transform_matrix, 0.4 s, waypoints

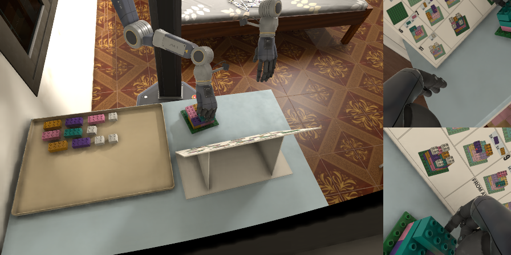R 498 175 63, 8 -19 -98, 93 37 0, 24, tips 14 20 124, 15 74 125, 7 44 68, -10 40 59, -22 40 54. L 303 411 132, 0 0 -100, -100 0 0, 96, tips 15 12 123, 21 -106 124, 4 -106 125, -12 -107 122, -28 -104 102. Base. Camera 1063 81 836, -55 4 -84, 2 100 4
right matrix: -0.362 0.929 0.075 0.498 0.910 0.369 -0.187 0.175 -0.201 0.001 -0.980 0.063; gripper: 0.024; thumb: 0.014 0.020 0.124; index: 0.015 0.074 0.125; middle: 0.007 0.044 0.068; ring: -0.010 0.040 0.059; little: -0.022 0.040 0.054
left matrix: 0.001 -1.000 -0.004 0.303 -1.000 -0.001 0.002 0.411 -0.002 0.004 -1.000 0.132; gripper: 0.096; thumb: 0.015 0.012 0.123; index: 0.021 -0.106 0.124; middle: 0.004 -0.106 0.125; ring: -0.012 -0.107 0.122; little: -0.028 -0.104 0.102
base: 0.000 0.000 0.000

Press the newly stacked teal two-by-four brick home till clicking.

right matrix: -0.372 0.926 0.063 0.503 0.923 0.376 -0.084 0.180 -0.101 0.027 -0.995 0.092; gripper: 0.023; thumb: 0.015 0.021 0.124; index: 0.016 0.073 0.125; middle: 0.007 0.044 0.074; ring: -0.010 0.040 0.066; little: -0.021 0.040 0.057
left matrix: 0.001 -1.000 -0.004 0.303 -1.000 -0.001 0.003 0.411 -0.003 0.004 -1.000 0.132; ring: -0.013 -0.107 0.122
